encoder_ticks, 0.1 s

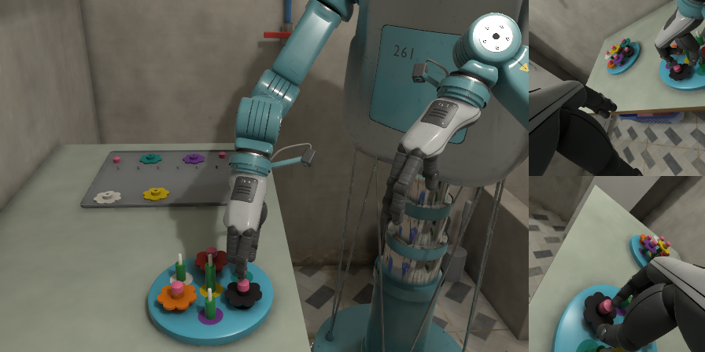R joints 38 11 -42 86 21 -67 14, 535 -47 858, 1 0 -100, 88 47 1, 16, tips 15 26 124, 15 71 126, 7 43 74. L joints 37 29 -47 139 17 -113 58, 388 132 991, 0 0 -100, -100 0 0, 96, tips 15 12 123, 21 -106 124, 4 -106 125. Torso joints 353. Base. Camera 931 357 1290, -65 -61 -44, -69 72 2
2477,2176,1575,3031,2289,1282,2202,16,15,26,124,15,71,126,7,43,74,2474,2381,1517,3630,2244,765,2712,96,15,12,123,21,-106,124,4,-106,125,353,0,0,2048

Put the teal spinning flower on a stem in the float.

2478,2176,1574,3031,2289,1279,2202,15,15,26,124,15,68,126,7,43,73,2474,2381,1517,3630,2244,766,2712,96,15,12,123,21,-106,124,4,-106,125,353,0,0,2048
